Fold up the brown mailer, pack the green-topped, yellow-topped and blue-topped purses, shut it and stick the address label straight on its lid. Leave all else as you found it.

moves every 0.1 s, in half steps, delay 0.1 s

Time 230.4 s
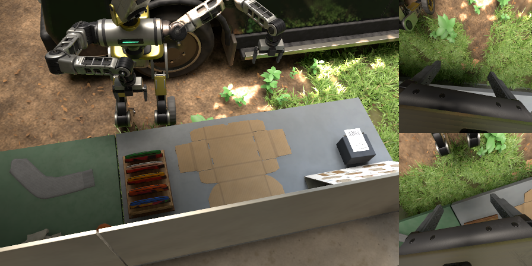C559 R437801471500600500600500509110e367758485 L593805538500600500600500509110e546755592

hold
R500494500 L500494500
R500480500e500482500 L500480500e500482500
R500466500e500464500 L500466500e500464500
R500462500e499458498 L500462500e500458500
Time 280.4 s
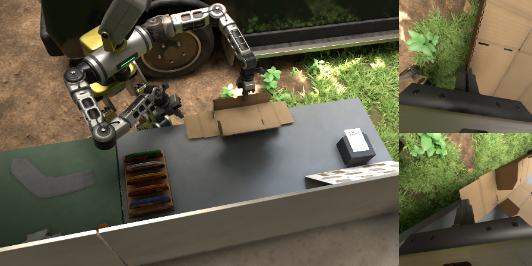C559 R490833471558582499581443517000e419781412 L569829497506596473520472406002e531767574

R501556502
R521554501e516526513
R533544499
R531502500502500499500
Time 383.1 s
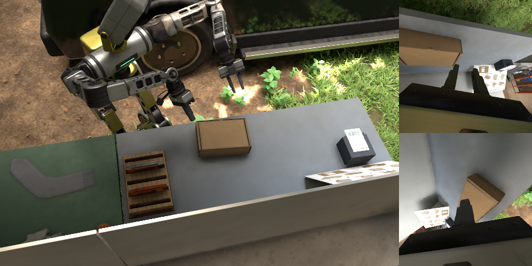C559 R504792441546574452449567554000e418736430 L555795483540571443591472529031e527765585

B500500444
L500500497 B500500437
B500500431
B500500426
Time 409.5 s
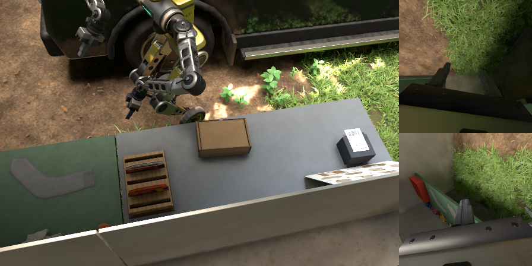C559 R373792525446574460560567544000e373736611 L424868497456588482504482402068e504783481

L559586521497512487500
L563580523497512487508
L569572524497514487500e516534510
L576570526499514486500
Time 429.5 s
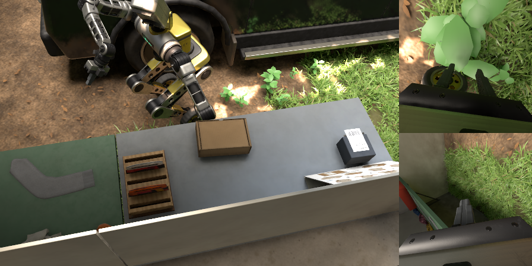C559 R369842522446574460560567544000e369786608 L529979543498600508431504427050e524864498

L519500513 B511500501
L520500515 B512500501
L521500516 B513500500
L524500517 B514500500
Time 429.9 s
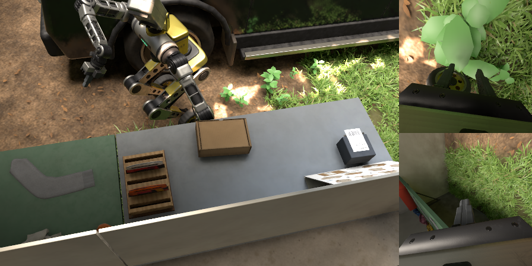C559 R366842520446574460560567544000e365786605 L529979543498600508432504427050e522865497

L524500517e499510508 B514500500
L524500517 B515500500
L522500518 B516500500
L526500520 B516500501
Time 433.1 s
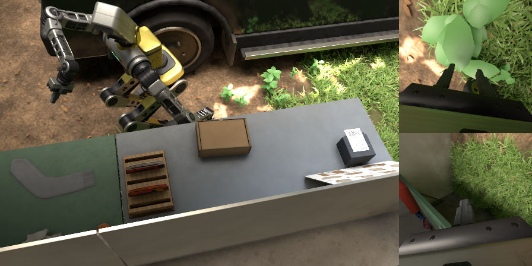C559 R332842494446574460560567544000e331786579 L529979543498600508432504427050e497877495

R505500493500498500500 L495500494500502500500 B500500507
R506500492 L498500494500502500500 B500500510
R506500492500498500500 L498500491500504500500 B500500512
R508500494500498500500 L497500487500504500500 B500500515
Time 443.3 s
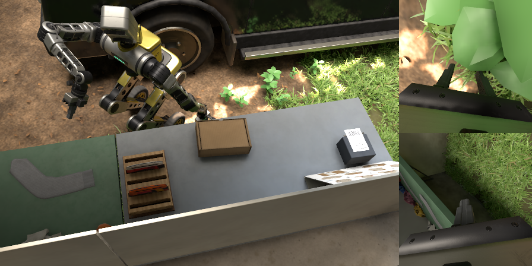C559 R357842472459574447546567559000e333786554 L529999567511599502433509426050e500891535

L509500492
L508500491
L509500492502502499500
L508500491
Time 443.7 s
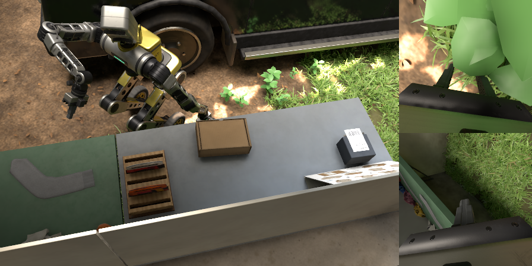C559 R357842472459574447546567559000e333786554 L531999565512599503432510427050e500891534

L508500491500500497500
L510500490
L512500490
L514500489500498497500
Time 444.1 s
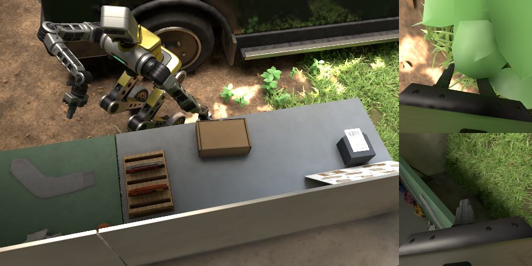C559 R357842472459574447546567559000e333786554 L532999563513599503432511427051e500891533

L515498490
L515498487
hold
hold
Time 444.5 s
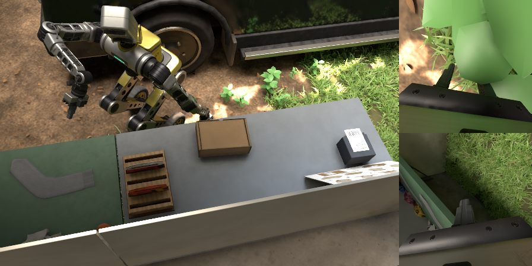C559 R357842472459574447546567559000e333786554 L535999561514599503433512427050e501891532

hold
L509500492500500497500
L517500486501500494500
L522500482
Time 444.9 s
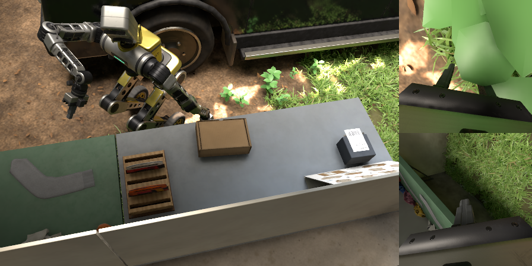C559 R357842472459574447546567559000e333786554 L537999560516599503433513427050e501890532

L520500484500500497500
L520500484502500496500
L519500485502498496500
L503492497e502498477
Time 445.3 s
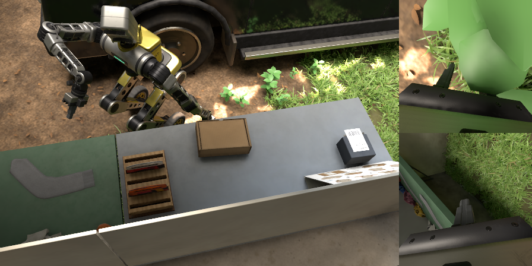C559 R357842472459574447546567559000e333786554 L540999557518598504434515427050e501890532

L485480513
L480466516
L483452511498502501500
L493432504498502504500
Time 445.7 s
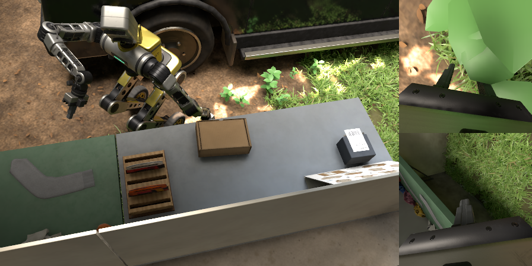C559 R357842472459574447546567559000e333786554 L538999559519598504434516427050e505887521

L499414498499500508500
L503406497499500508500
L502406496498500510500e535446448
L502408499498500510500e537440460
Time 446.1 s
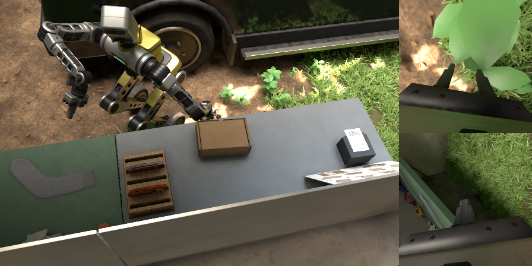C559 R357842472459574447546567559000e333786554 L538982559515599503433512427050e512878510

L502414499499500508500e538436471
L502446499
L499482498
hold
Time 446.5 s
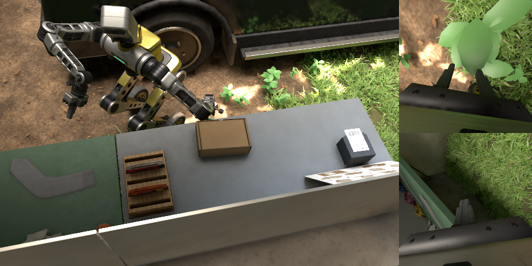C559 R357842472459574447546567559000e333786554 L538968558510599502432509427050e519866503

hold
hold
R500510500e500512500 L500512503e501512502
R500528500e500528500 L501528502e501528502
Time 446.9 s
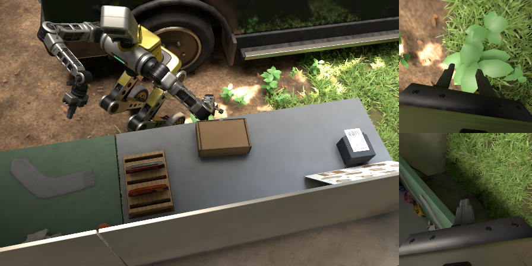C559 R357843472459574447546567559000e333787554 L538969558510599502432508427050e519867504

R500540500e500540500 L500540500e500540500
R500540500e500542500 L500540500e500542500
R500534500e500536500 L500534500e502536499
R500520500e501520502 L500518500e502520499
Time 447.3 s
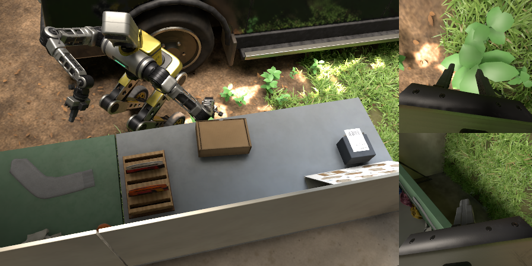C559 R357851472459574447546567559000e333795554 L538977558510599502432508427050e519876504

R500504500
hold
hold
R500502500
hold
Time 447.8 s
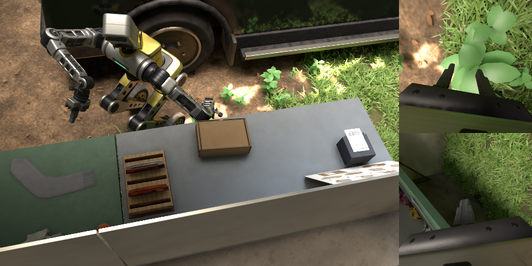C559 R357852472459574447546567559000e333796554 L538978558510599502432508427050e519876504

L486500530503508503500
L466498572505520506508
L455496596509528508500
L453498601509530508507
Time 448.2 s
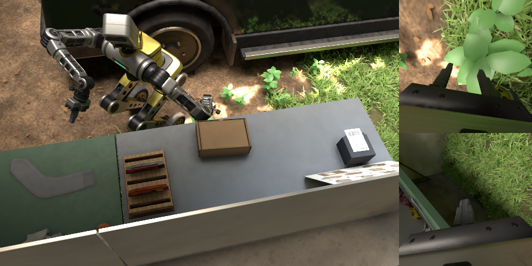C559 R357852472459574447546567559000e333796554 L533977568507600504425508434058e519880507

L455498599509530508500e479544556
L453498601508528506510e474544560
L458516594508524506500e471544565
L466538588507518505500
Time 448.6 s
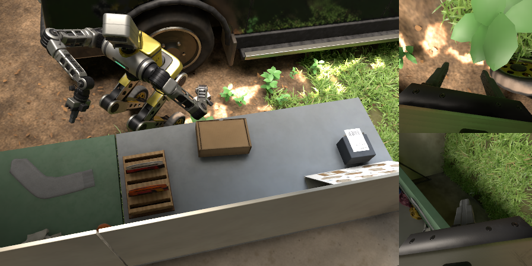C559 R357852472459574447546567559000e333796554 L523977590503600509412507452075e515889519

L476554566505514503500
L483564542
L492568519502502499500
L497566505
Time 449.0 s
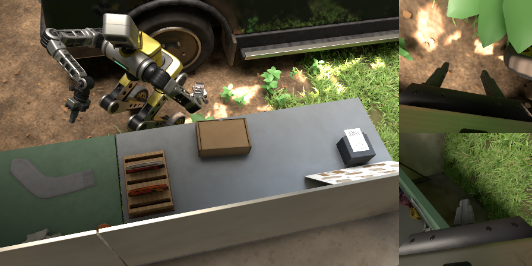C559 R357852472459574447546567559000e333796554 L518990603502599512409506460075e507896534

L502558496
L504550486
L510534474502496499500
L514516463500492500500
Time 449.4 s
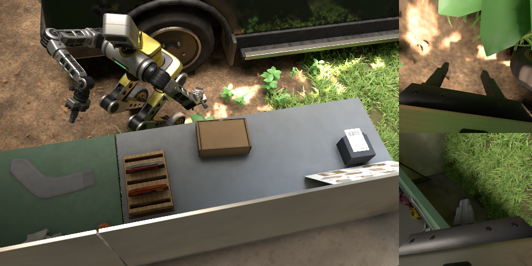C559 R357852472459574447546567559000e333796554 L519999601502599512409507460075e502899542

L519506454499490498500
L519502451500488497500
L518502449502488499500e509496457
L518500449500490500500e508496460
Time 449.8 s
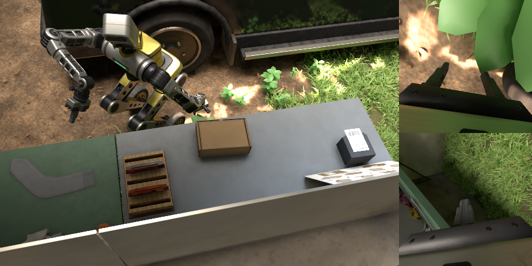C559 R357852472459574447546567559000e333796554 L523999590502599513413508451075e504899534

L519500451499490498500
L519500451499490498500
L518502449499490498500
L520500452502490499500
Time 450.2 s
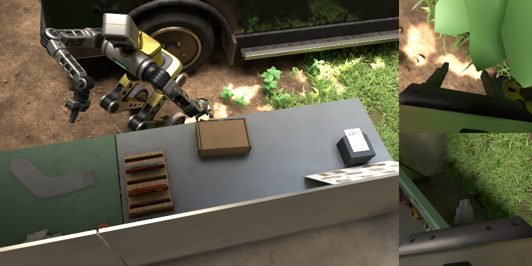C559 R357852472459574447546567559000e333796554 L527999579502599512417509445075e507897526

L523500453503488497500
L524500454503486497500
L527498457503486497500
L531496456505488496500
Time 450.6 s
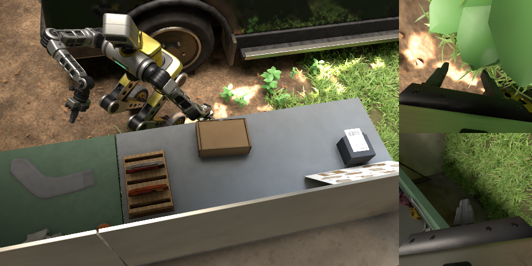C559 R357852472459574447546567559000e333796554 L532999570503599515422511438075e508894521

L531496456506486498500
L536496455505486496500
L540498454505486493500
L545498450506484492500
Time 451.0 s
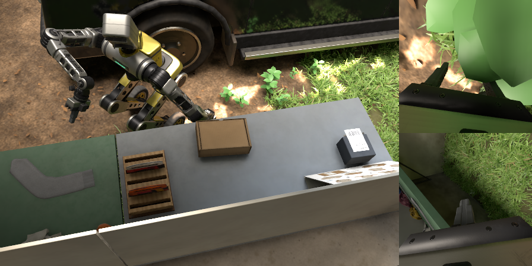C559 R357852472459574447546567559000e333796554 L536999562502598519428514432077e510892516

L543498454506484495500
L538498458506484495500
L522500474506488498500
L510498487503494497500
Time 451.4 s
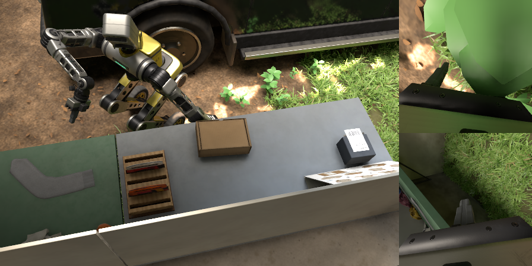C559 R357852472459574447546567559000e333796554 L545999552504597523437520425075e511890511

L502500499
hold
hold
hold
R498500501 B499500498
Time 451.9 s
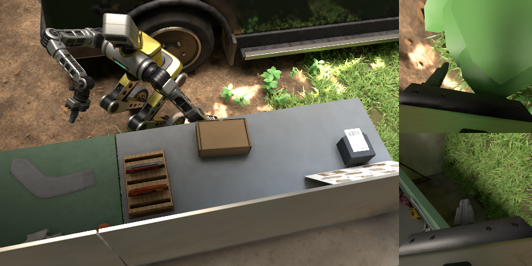C559 R357852472459574447546567559000e333796554 L545999552504597524438521425075e511890511

R497500503 L500500503498498501500 B499500495
R494500505500502500500 B499500492
R491500505 L498500504500498500500 B498500491
R493500504500502500500 L498500507 B497500489
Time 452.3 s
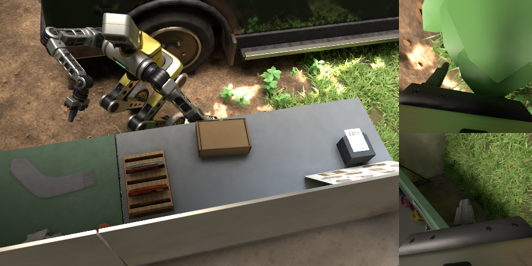C559 R354852474457574449547567557000e332796557 L545999550504597523437521425075e510890510

R494500505500502500500 L500500510500496500500 B497500487
R494500505500502500500 L500500513 B497500485
R494500505500502500500 L499500514500496500500 B496500484
R495500504500502500500 L498502517500494500500 B495500482
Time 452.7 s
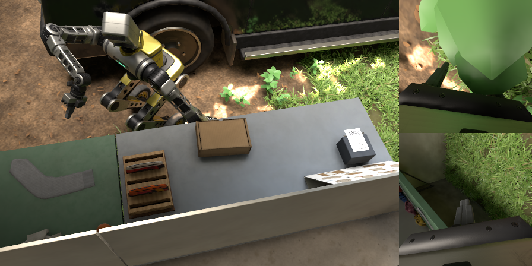C559 R350852479455574451550567555000e332796561 L544999549504597523436521426075e509890510

R495500504500502500500 L500500518500492500500 B495500480
R495500504 L501500520500492500500 B496500479
R495500504 L501500523500492500500 B495500479
R497500503500502500500 L500500526500492500500 B495500478
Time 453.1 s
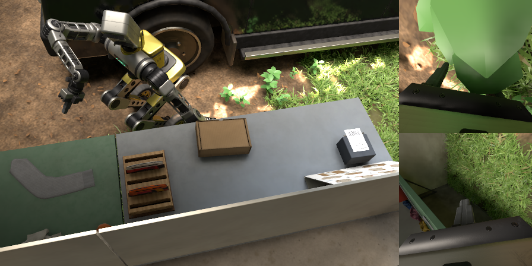C559 R344852487451574454554567551000e332796572 L544999548505597524436521426075e506891509

R497500503 L502500524500492500500 B495500477
R497502503 L502500524500492500500 B495500476
L502500527498492501500 B494500476
L501500530500492500500 B494501476
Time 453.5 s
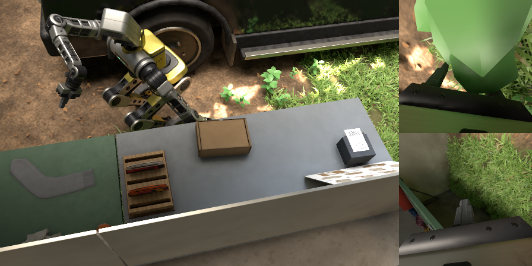C559 R339852495448574458558567547000e333796578 L544999547505597523435521427075e504892509

L504500530500492500500 B494501476
R500500500 L501502530500490500500 B495500477
L503500529500490500500 B495500478
L501500533500490500500 B495500478
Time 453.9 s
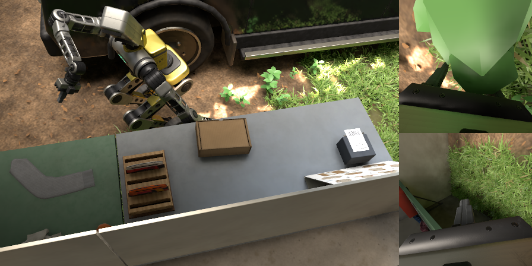C559 R335852503445574462561567543000e335796587 L544999547505597523435521427075e502893511

R502500499 L504500530500492500500 B495500479
R503500497 L502500527500492500500 B495500480
R503500495 L502500527500492500500 B496500482
R503500495500498500500 L503500526500492500500 B496500484
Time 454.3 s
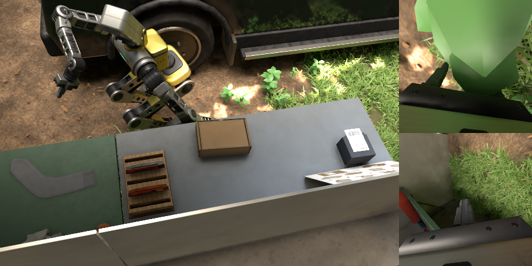C559 R333852510443574465564567539000e337796594 L544999547505597523435521427075e500894513

R503500495 L503500526500492500500 B497500485
R505498496500498500500 L505500522500494500500 B497500487
R503500495 L502500519500494500500 B497500489
R505500493500498500500 L504500517500496500500 B498500491
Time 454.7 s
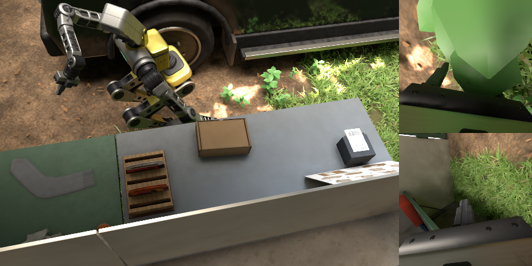C559 R331852514442574467565567537000e339796599 L544999549504597523436521426075e499894515

R505500493 L503500516500496500500 B499500492
R503500495500498500500 L501500514500496500500 B499500495
R505500493 L503500510 B499500497
R505500491500498500500 L502500509500498500500
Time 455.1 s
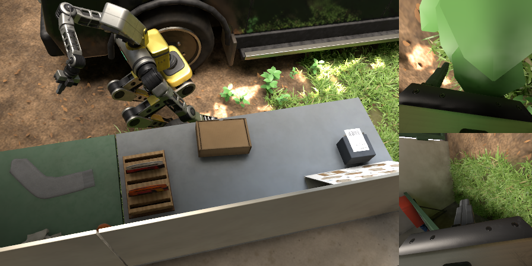C559 R332852515442574467565567536000e341796600 L545999550504597523437521426075e499894518

R504500492 L498500507500496500500 B499500499
L497500505 B497500499
L496500501 B496500497
R500500503 L493500498 B495500496
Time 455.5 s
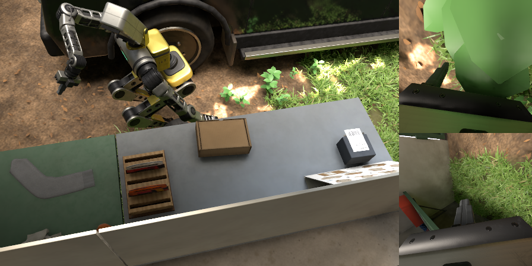C559 R333852515442575467565567537000e342796600 L545999551504597523438521425075e499895518

R498500504 L489500496500498500500 B493500495
R498500504 L486500496 B492500495
R498500504 L483502496 B491500494
R497500503 L483502496500498500500 B489500493
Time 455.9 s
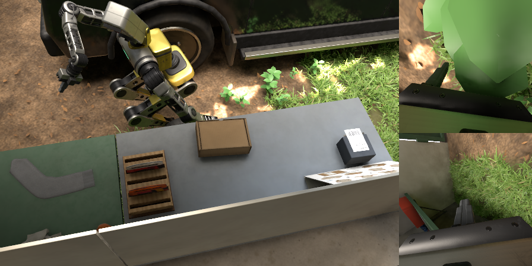C559 R334852519441575468565567536000e344796603 L545999551504597523437521425075e500894516

R497498503500502500500 L483500496 B488500492
R498500504 L482500497500498500500 B487500491
L479500499501496502500 B487500490
R500500503 L480500498 B486500490
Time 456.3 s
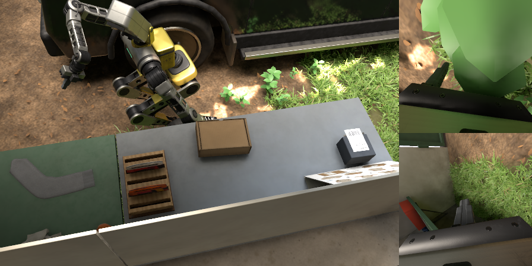C559 R337852525440575470567567533000e350796610 L544999550504597524437521426075e502894512

R498500501 L479500499498496501500 B485500490
L477500501498496501500 B484500490
L477500501500496500500 B484501489
R498500501 L477500501500496500500 B484501488
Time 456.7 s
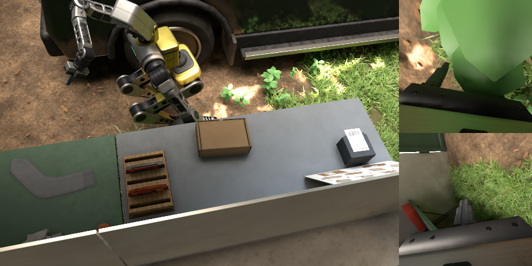C559 R340852531440575472568567531000e355796614 L544999550504597523436520426075e504893510

L476500499500496500500 B483500488
R500500503 L476500499500496500500 B483500489
L476502502500494500500 B483500489
L477500503500494500500 B484500489
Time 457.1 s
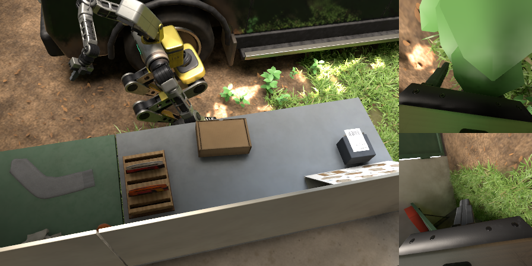C559 R345852538439575474569567529000e362796621 L544999550504597524436521426075e506893508

L478500502500496500500 B484500489
L478500502500496500500 B484500489
L478500502500496500500 B484500489
L480500501500496500500 B485500489
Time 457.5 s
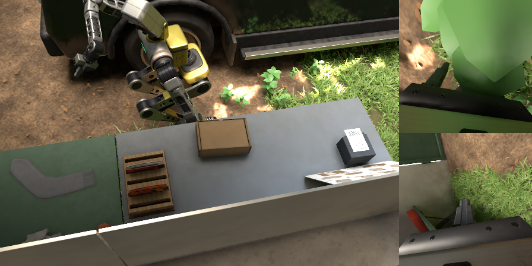C559 R350852546438575476570567526000e372796628 L544999550504597523436521426075e509892506

R500500497 L480500501500496500500 B486500490
R502500496 L483500501500496500500 B487500491
R502500496 L484500503501496502500 B488500492
L487500503500496500500 B489501492
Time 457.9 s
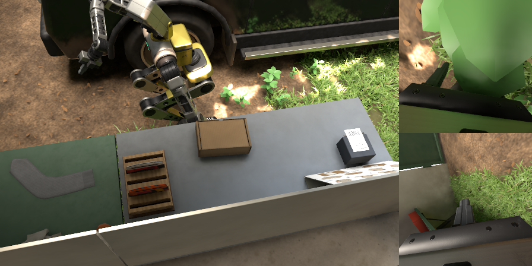C559 R354852550437575478570567525000e377796632 L544999550504597523436521426075e510892506

R500500497 L487502503500496500500 B490501493
L488502502500496500500 B491500494
R502500499 L491500502 B492499495
R502500499 L493500504500498500500 B494500496
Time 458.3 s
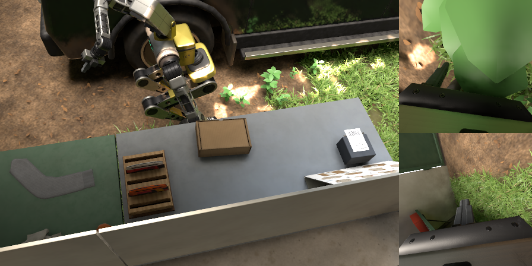C559 R357852553437575479571567523000e382796634 L545999551504597524437521425075e512892505

R502500496500498500500 L495500504 B495500497
R501500494 L497500503500498500500 B496500497
hold
R502500496
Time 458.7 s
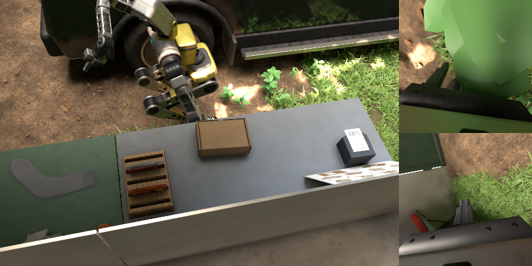C559 R359852554437575479571567523000e385797636 L545999551504597524437521425075e513892506

L501500502500498500500
R502500496500498500500 L503500503
hold
R500500500
